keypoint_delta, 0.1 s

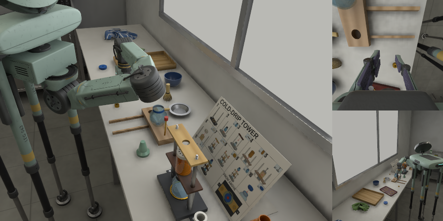R -168 666 1078, 0 100 -2, -94 0 -35, 40. Base. Camera 785, 2 57 82, 100 -4 0

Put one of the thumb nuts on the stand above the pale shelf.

R466528534500500502500500502 B500500500
